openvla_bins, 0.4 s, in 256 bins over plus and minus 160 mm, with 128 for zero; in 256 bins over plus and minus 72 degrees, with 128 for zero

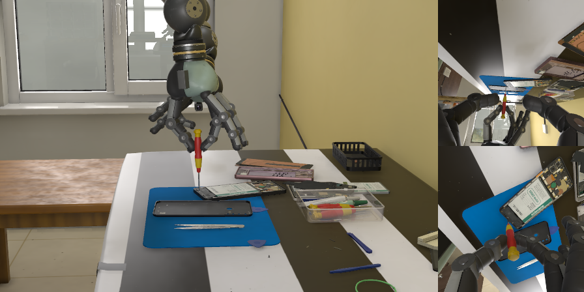R -38 -6 1155, 9 99 13, 96 -5 -27, 6, tips 0 -12 144, 23 78 145, 0 11 146, -23 78 145. L -34 -38 1350, 3 85 -53, 100 -1 5, 29, tips 0 24 129, 23 -102 129, 0 -23 131, -23 -103 129. Base. Camera 1051, 0 -97 -22

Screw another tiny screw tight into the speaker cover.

127 128 130 129 215 147 0 128 128 128 128 128 128 128 128 128 128 128 128 128 128 128 128 128 128 59 128 128 128 128 128 128 128 128 128 128 128 128 128 128 128
